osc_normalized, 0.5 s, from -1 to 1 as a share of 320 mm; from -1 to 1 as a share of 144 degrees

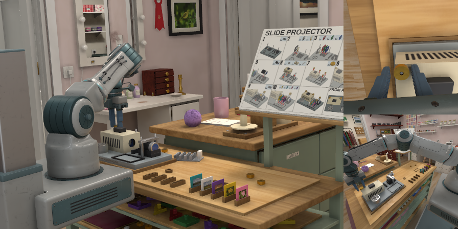R 599 403 125, 0 0 -100, -7 -100 0, 35. Base. Camera -792 -1128 505, 74 65 -17, 65 -76 -5

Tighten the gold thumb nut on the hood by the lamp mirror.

[-0.002, 0.001, -0.002, 0.001, -0.001, 0.443, 0.37, 0.000, 0.000, 0.000]
